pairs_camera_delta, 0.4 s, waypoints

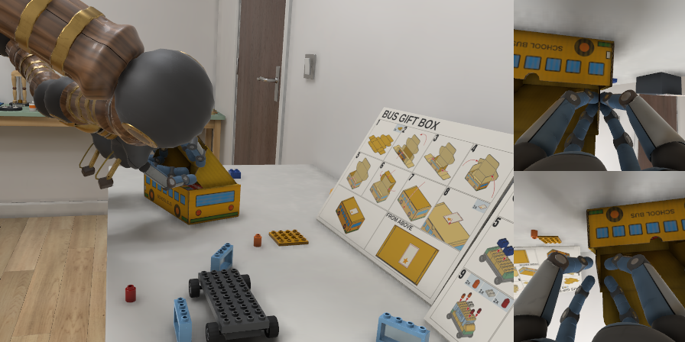R -143 -11 1061, 69 41 59, 0 -82 58, 37, tips 0 -30 179, 26 0 178, 0 27 179, -26 0 178. L -247 -39 1241, 66 41 64, -73 54 41, 5, tips 0 12 178, 12 0 178, 1 -13 178, -11 0 179. Base. Camera 371, 6 -97 -23

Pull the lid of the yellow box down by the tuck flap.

R: position x=-53 y=-53 z=-25 rotation rx=-5.8 ry=-3.6 rz=+5.1 grip=+18 thumb thumb_x=+0 thumb_y=-9 thumb_z=+0 index index_x=+12 index_y=+0 index_z=+1 middle middle_x=+0 middle_y=+11 middle_z=+0 ring ring_x=-13 ring_y=+0 ring_z=+1 | L: position x=+0 y=+0 z=+0 rotation rx=-0.3 ry=-0.1 rz=+0.2 grip=-5 thumb thumb_x=+0 thumb_y=-11 thumb_z=-6 index index_x=-12 index_y=+5 index_z=-7 middle middle_x=-3 middle_y=+10 middle_z=-6 ring ring_x=+15 ring_y=-1 ring_z=-9 | base forward=+0 left=+0 turn_left=+0.0
